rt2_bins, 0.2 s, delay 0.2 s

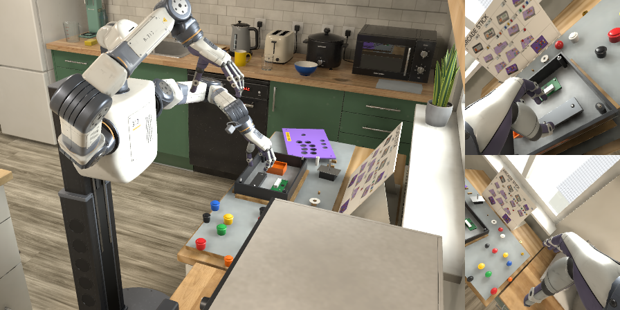R 420 -120 519, 0 0 -100, 97 26 0, 96, tips 15 -12 123, 21 106 124, 4 106 125, -13 107 122, -28 104 102. L 451 283 100, -1 3 -100, -100 7 1, 45, tips 15 -17 124, 24 -77 125, 6 -77 125, -10 -40 66, -22 -40 59. Camera 795 -1181 897, -26 85 -45, 95 31 2

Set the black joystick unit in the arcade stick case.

0 128 128 128 128 128 128 0 128 128 128 128 128 128 128 128 128 128 128 128 128 128 128 136 133 135 128 128 139 79 128 136 128 127 119 128 128 119 128 128 128 128 128 128 128
